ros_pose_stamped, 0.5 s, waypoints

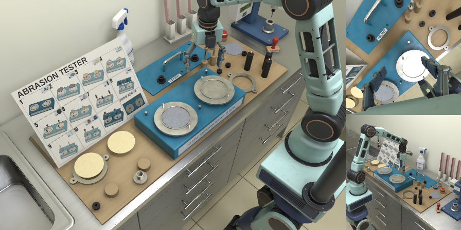R 500 -15 180, -1 0 -100, -50 -86 0, 112. Base. Camera -84 734 1002, 45 -46 -76, -70 -71 1
pose: {position: {x: 0.4995, y: -0.0149, z: 0.1797}, orientation: {x: -0.965, y: 0.261, z: 0.007, w: 0.001}}
gripper: {position: 0.1121}
base: {forward: 0.0000, left: 0.0000, turn_left: 0.000}

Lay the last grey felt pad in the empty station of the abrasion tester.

pose: {position: {x: 0.5563, y: -0.2033, z: 0.1998}, orientation: {x: -0.965, y: 0.262, z: 0.005, w: -0.002}}
base: {forward: -0.0001, left: 0.0002, turn_left: 0.000}
